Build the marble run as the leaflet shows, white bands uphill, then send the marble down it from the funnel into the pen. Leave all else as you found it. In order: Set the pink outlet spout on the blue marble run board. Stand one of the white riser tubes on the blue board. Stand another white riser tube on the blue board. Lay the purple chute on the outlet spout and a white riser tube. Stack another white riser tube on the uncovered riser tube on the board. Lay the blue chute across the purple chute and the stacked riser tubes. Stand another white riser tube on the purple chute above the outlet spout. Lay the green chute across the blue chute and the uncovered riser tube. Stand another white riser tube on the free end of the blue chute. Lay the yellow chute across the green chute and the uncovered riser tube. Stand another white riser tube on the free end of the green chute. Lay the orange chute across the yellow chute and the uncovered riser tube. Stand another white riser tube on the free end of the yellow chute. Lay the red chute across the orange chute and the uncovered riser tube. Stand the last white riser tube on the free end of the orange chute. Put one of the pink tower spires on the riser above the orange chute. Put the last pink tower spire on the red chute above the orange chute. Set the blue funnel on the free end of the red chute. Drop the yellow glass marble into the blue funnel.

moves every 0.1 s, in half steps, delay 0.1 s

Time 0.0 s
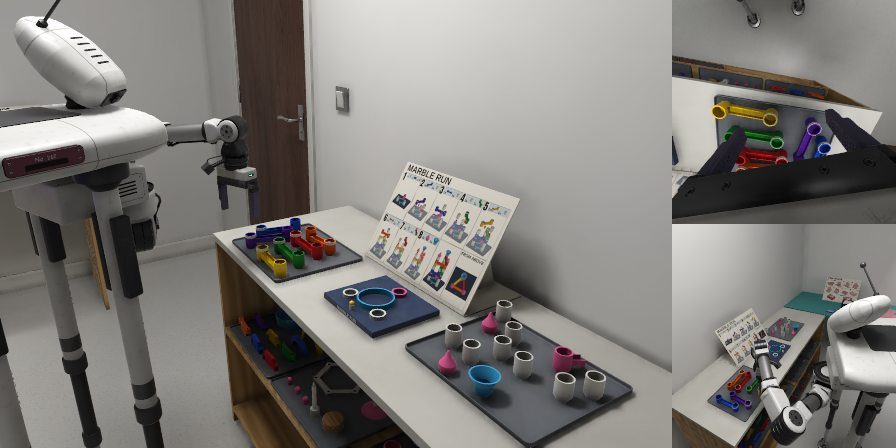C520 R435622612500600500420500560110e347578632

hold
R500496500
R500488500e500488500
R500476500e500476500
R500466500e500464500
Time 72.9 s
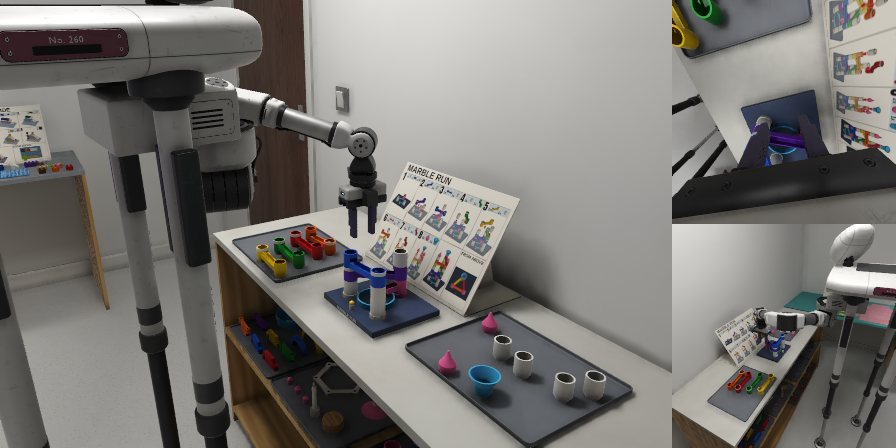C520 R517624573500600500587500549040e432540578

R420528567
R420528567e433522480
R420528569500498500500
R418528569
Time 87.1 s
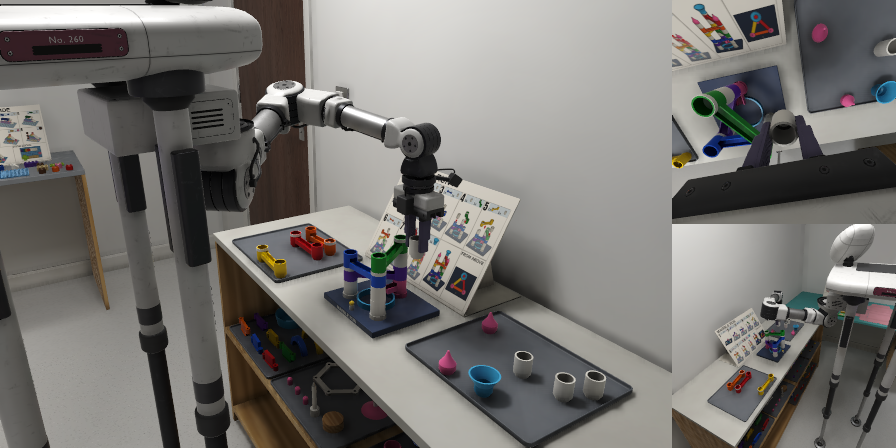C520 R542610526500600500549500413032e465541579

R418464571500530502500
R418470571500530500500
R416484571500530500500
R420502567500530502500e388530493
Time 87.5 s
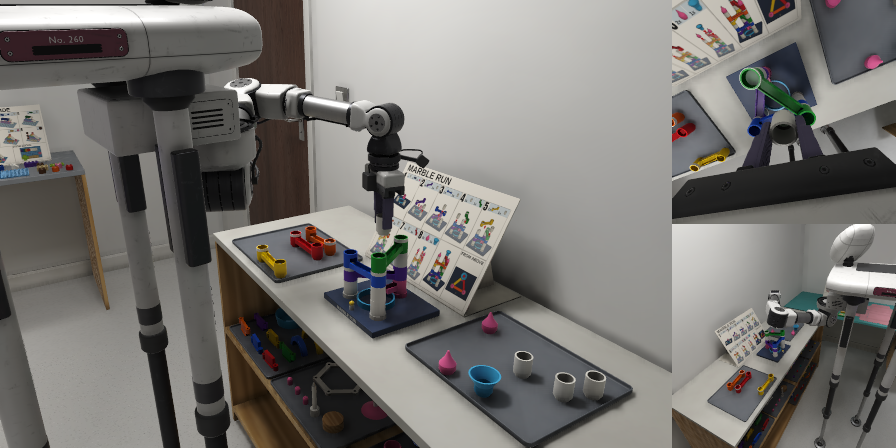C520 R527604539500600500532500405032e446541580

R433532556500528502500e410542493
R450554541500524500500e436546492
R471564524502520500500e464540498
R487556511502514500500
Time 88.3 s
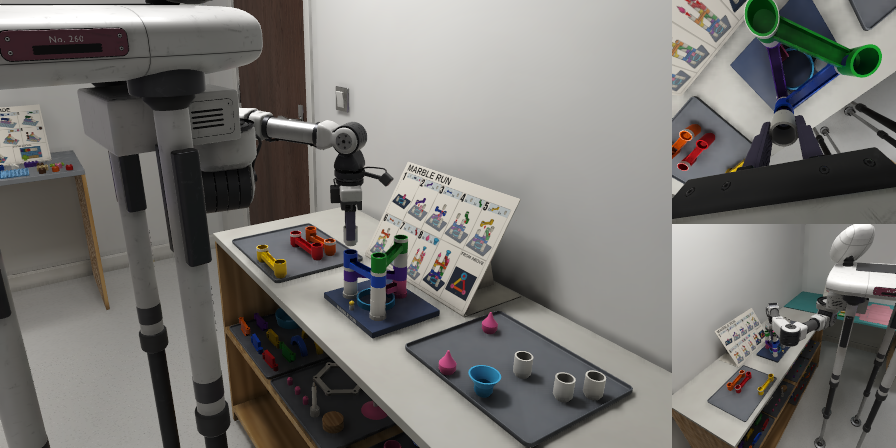C520 R511617553500600500505500400032e424554579

hold
R500514500
R500526500
R500528498
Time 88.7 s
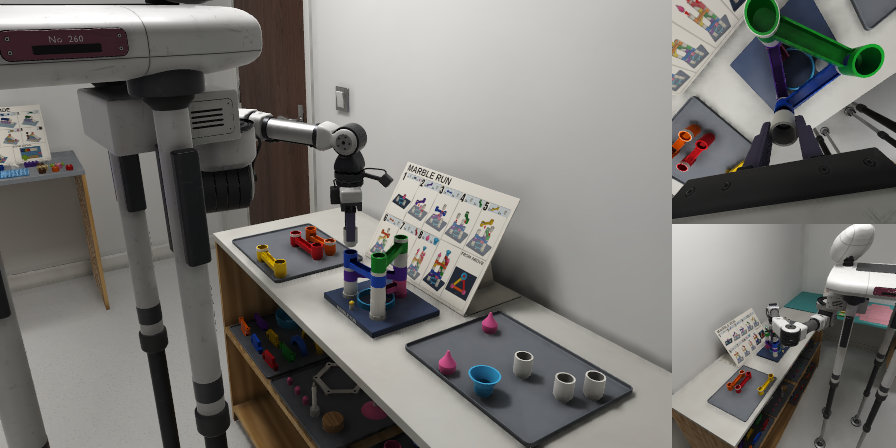C520 R511619553500600500506500400032e424554579

R500520500
R500518500
R500516500
R500510500
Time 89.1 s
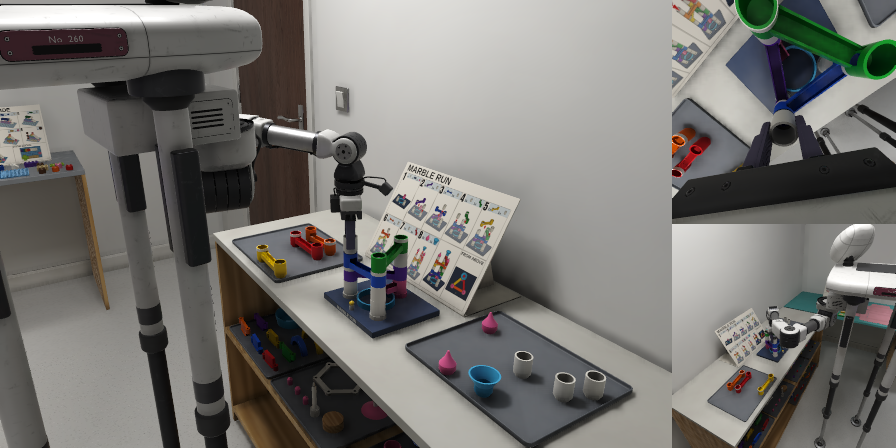C520 R511623552500600500506500400032e425556579

hold
hold
R500500500500500502520
hold
hold
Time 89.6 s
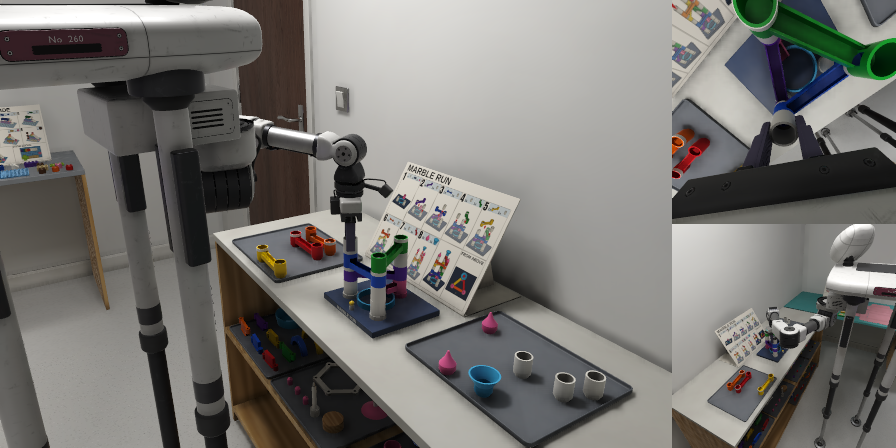C520 R511624552500600500506500400032e425557579

hold
hold
hold
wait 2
R500472500
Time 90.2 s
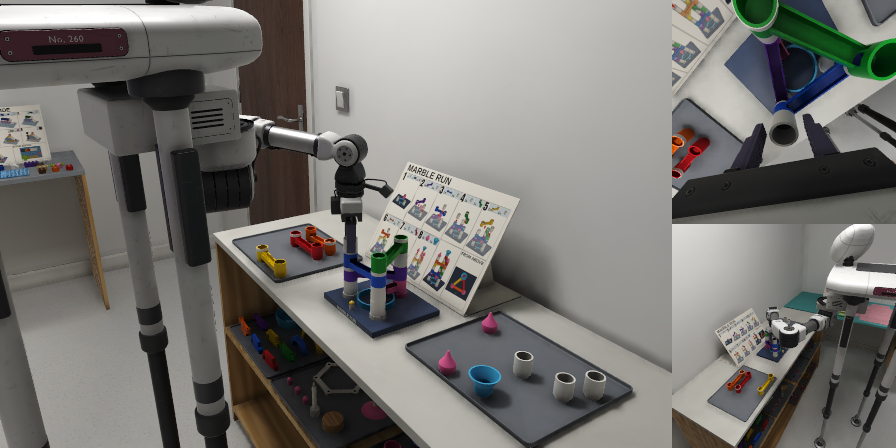C520 R511624552499600500506500400052e425557579

R498446502
R487436513500502500500
R473446524500506500500
R453472543500518500500
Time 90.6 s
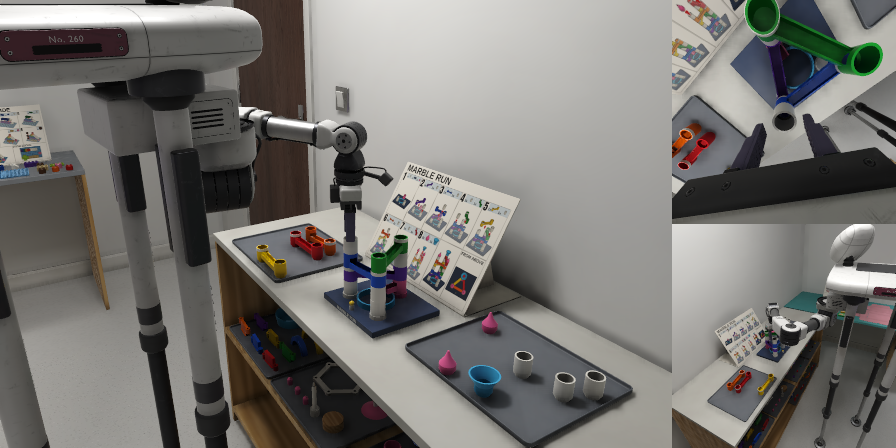C520 R510615553499600500505500400052e423552578

R439498555500530500488
R430518562500538500500
R430530562500540500500e418536461
R432538562500542500500e428542462
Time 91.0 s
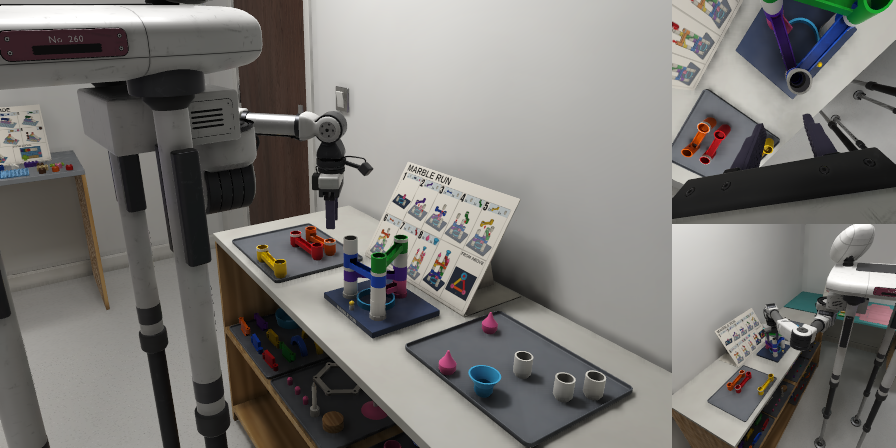C520 R498613563499600500487500401052e408554572

R434542560500542500500
R434544558500540500500
R434548558500540500500
R434546558502542500500
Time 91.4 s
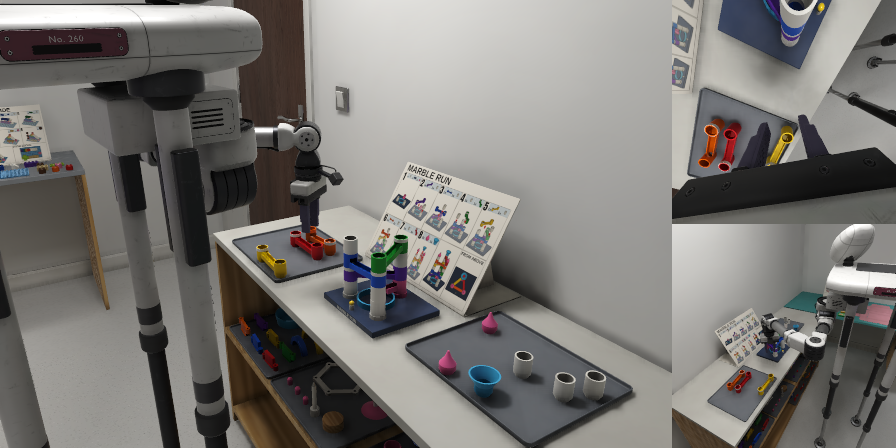C520 R484621576500600500459500409040e395562564

R434546558502542500500
R434548558502540500500
R434548558500540500500
R437550556500540500500
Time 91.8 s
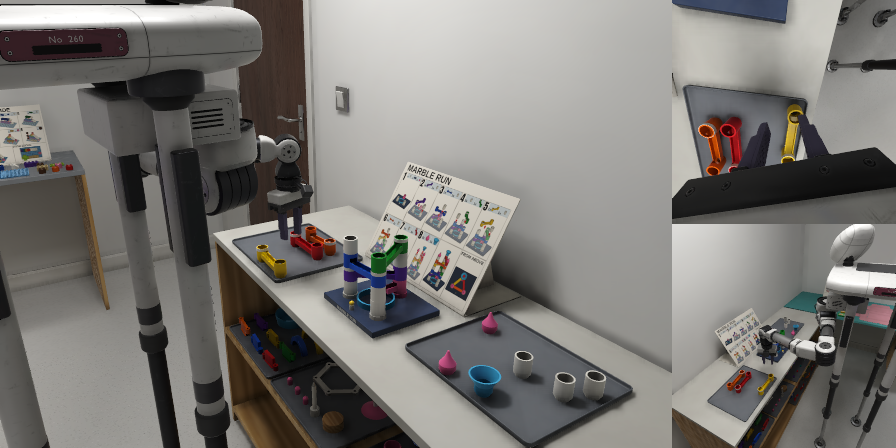C520 R471631588500600500434500425040e386566556

R441550555500540500500
R451546543500532502500e487522485
R466536530502522502500
R483522515502512500500
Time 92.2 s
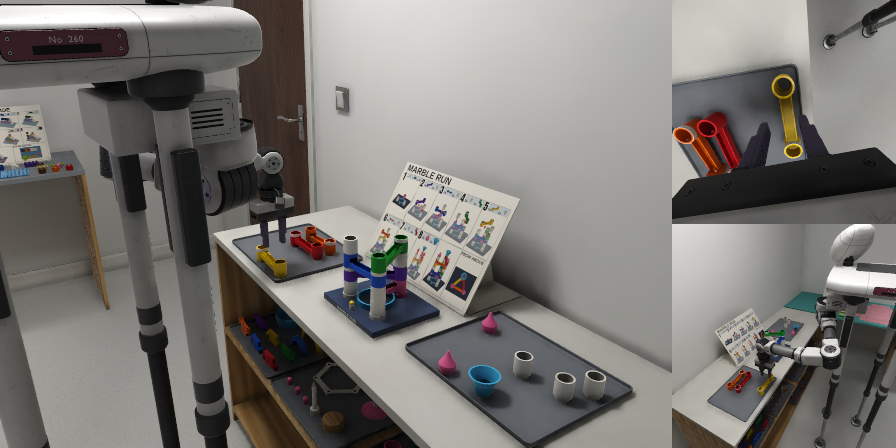C520 R458641599500600500417500444040e382570552

hold
hold
hold
R500516500
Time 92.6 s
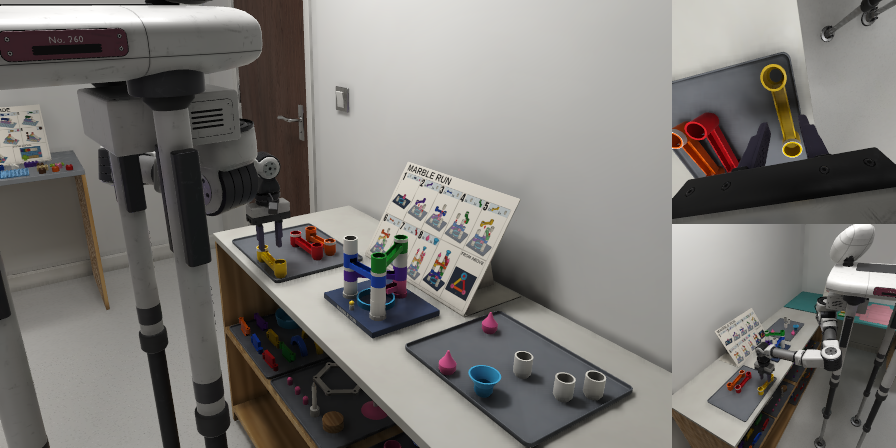C520 R456644601500600500414500449040e382571551

R500534498
R500544498
R500544500
R500542500
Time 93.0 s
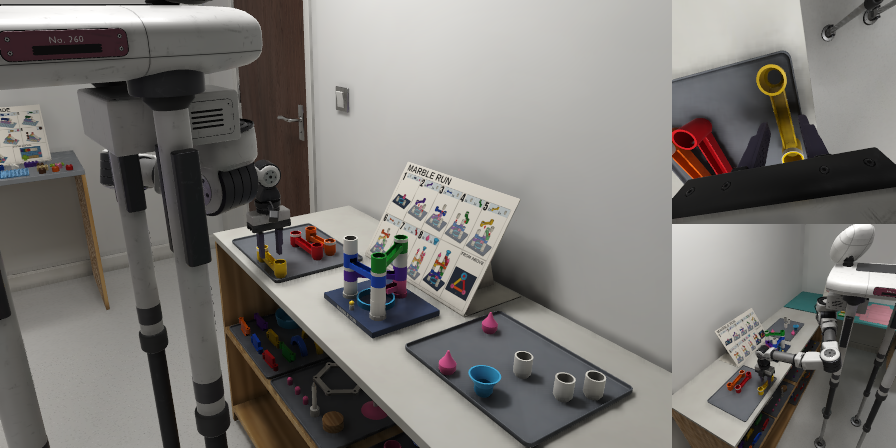C520 R456651601500600501414500449040e382574551

R500536500
R502522500
hold
R500500500
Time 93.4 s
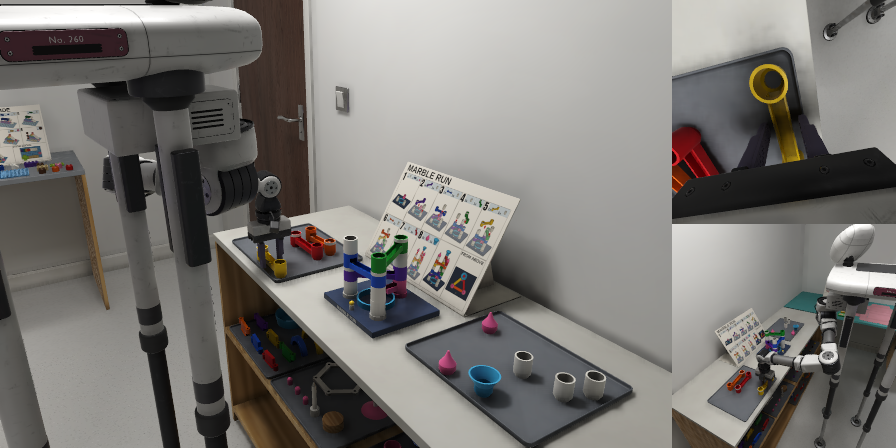C520 R456657601500600501414500449040e383577551

R498500500500500500477
hold
R500500500
hold
hold
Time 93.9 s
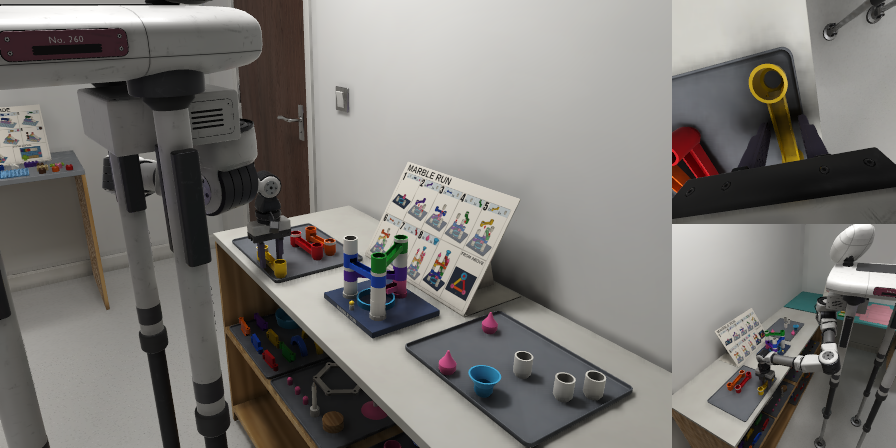C520 R456657601500600501414500449033e383577551

hold
hold
R500500500500500500494
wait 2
R500470500
R502440498500498500500e494474498
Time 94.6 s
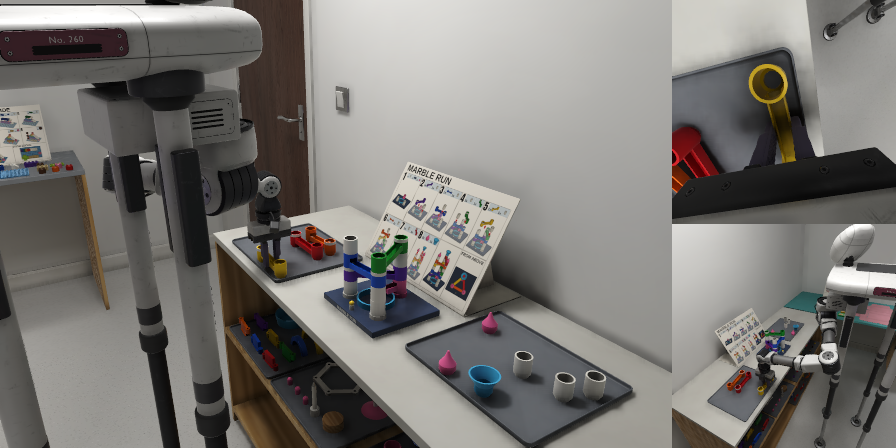C520 R456657601500600500414500449021e383577551

R512410493500494500500e494460500
R525398483500488500500e502456506
R542398470500478500500
R556410459500468500500
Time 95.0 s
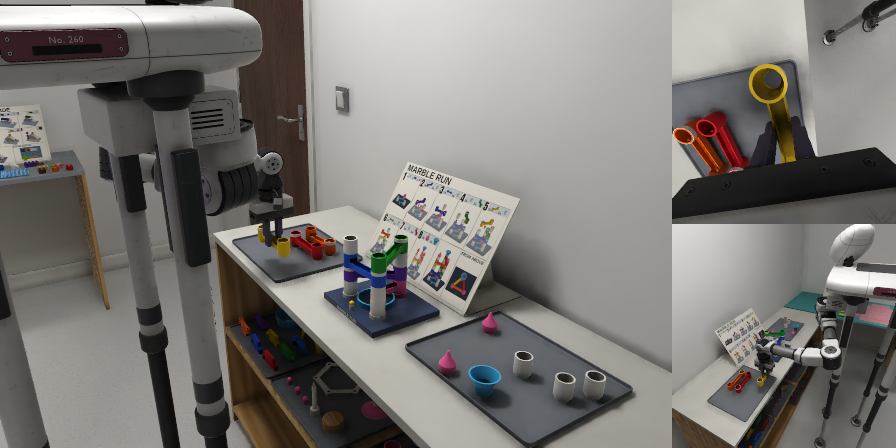C520 R460638598500600501417500444021e382570552

R571424450498462500500
R579436445498462500500
R586446441498462500500
R590454439500462500500
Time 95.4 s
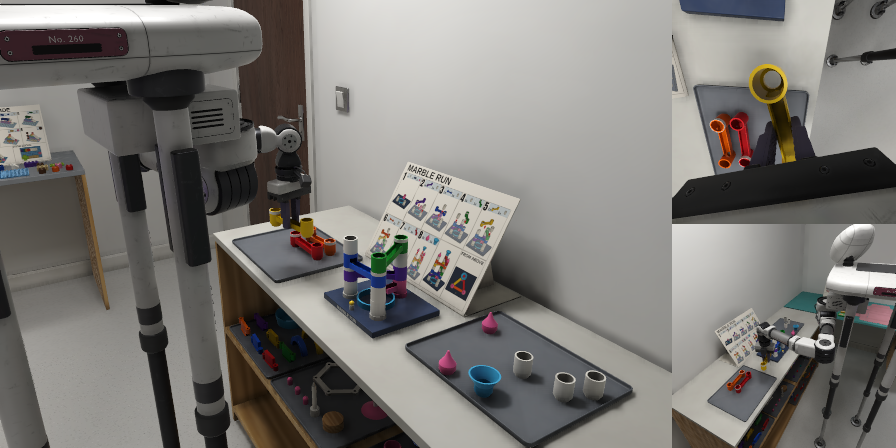C520 R475623588500600501435500424021e388562558

R592462437500462500500
R592466435500462500500
R594468435498462498500
R594468435500462498500
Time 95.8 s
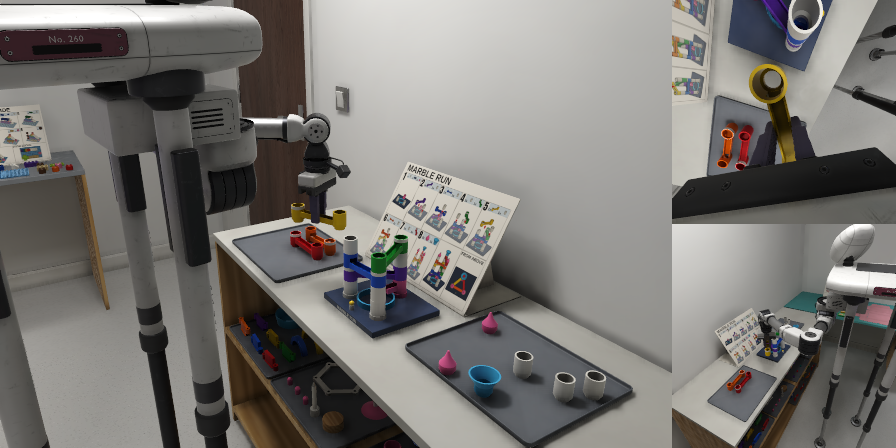C520 R494615575499600501457500410021e402556568

R594470435500462500500
R594472433500462500500
R592480435500462500500
R586488441500464498500
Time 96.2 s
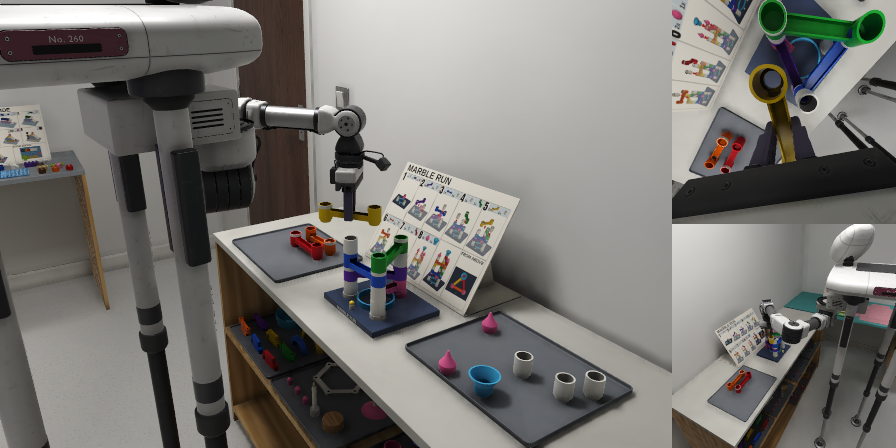C520 R513609561499600501483501401021e422549577

R567504454498472498500
R544516469498482498500
R521514485
R506504496500498500500
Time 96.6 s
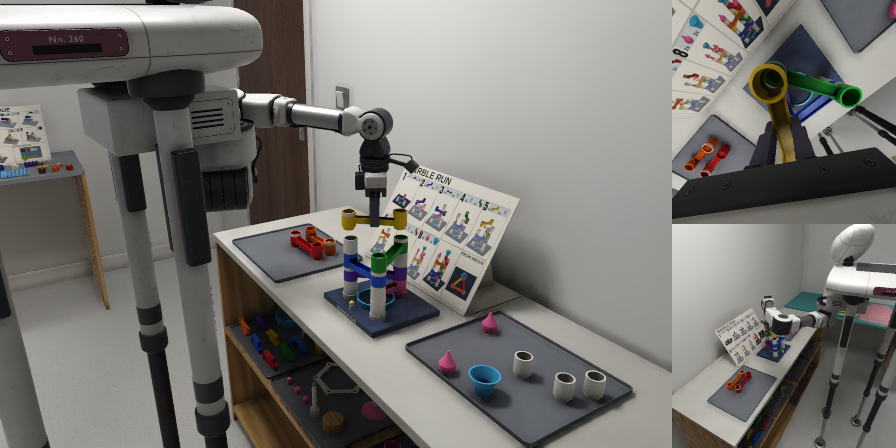C520 R526610553500600500500500400021e439546581

R500500500
hold
R500502500
R500512500
R500524500502500500500
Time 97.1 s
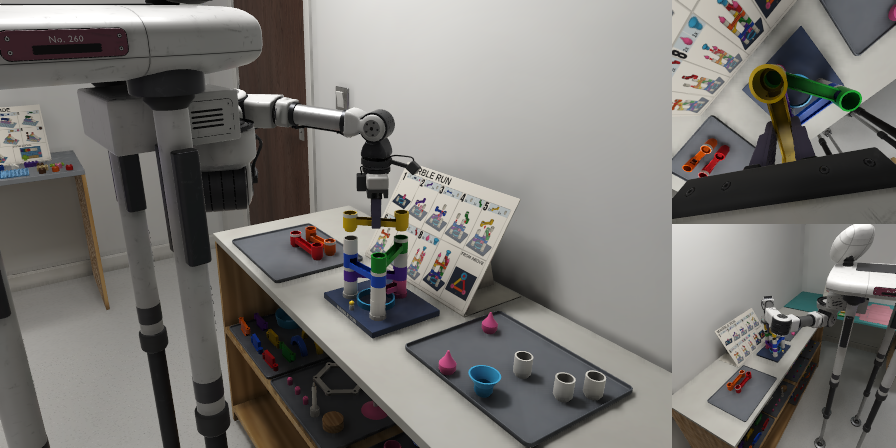C520 R526610552500600500501500400021e440547581

R500526500
R500522500
R500518500
R500516500
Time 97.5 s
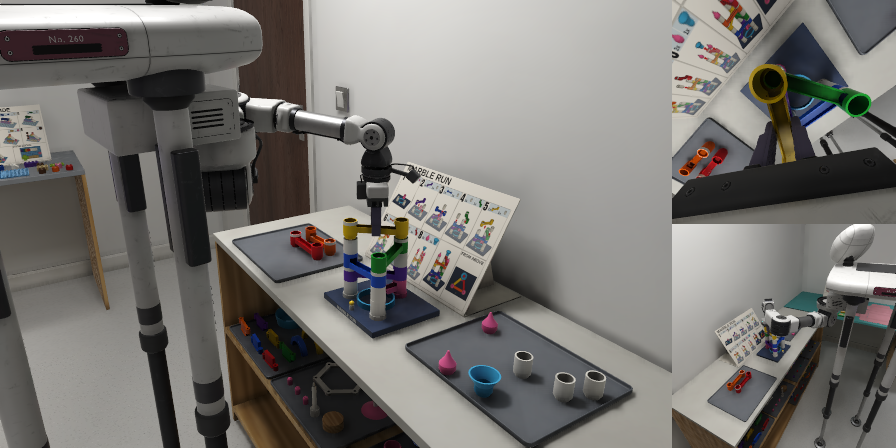C520 R526615552500600501501501400021e441548581

R500510500
hold
hold
R500500500500500500519
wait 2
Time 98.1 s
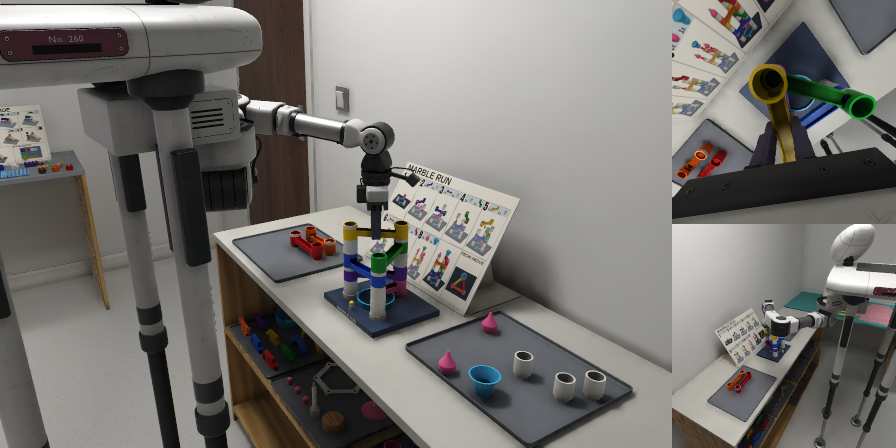C520 R526617552500600501501501400021e441550581

hold
hold
hold
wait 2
R500474500
